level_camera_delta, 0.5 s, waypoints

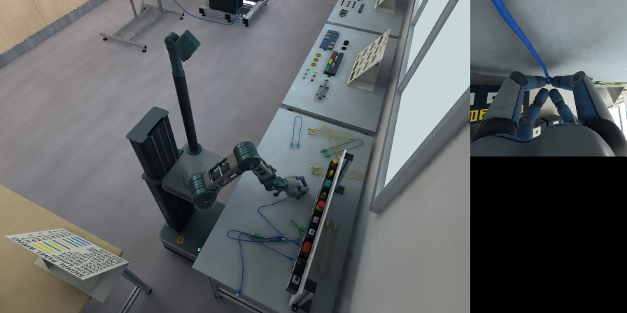R 367 1339 766, 79 58 19, 23 -58 78, 14, tips 0 -19 157, 19 0 157, 0 14 154, -12 0 154. Base. Camera 1385, -1 81 59, 100 1 0

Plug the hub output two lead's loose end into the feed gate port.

R439432381501547475486t500505498i492500497m500500499r500500500 B500500500
